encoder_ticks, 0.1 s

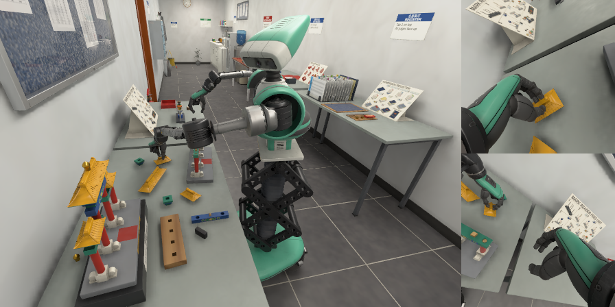R joints 62 94 -53 134 70 -61 42, 421 -296 224, 0 0 -100, 100 9 0, 34, tips 15 22 125, 24 72 125, 7 71 125, -10 40 66, -21 39 59. L joints 85 16 -102 67 85 -34 1, 586 -48 41, 1 0 -100, -61 79 0, 10, tips 15 -34 125, 24 -59 125, 6 -58 126, -10 -40 66, -21 -39 60. Torso joints 263. Base. Camera 191 985 672, 2 -87 -50, -100 -4 3
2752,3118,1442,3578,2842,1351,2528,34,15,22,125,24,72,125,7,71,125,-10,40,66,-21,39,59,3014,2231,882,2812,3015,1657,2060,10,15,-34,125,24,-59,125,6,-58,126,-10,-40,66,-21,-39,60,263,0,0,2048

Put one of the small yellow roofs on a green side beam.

2752,3118,1443,3578,2842,1351,2528,34,15,22,124,23,72,125,7,71,125,-10,40,66,-21,39,59,3014,2231,882,2812,3015,1657,2060,0,15,-35,124,24,-56,125,6,-57,125,-10,-40,65,-21,-39,59,263,0,0,2048
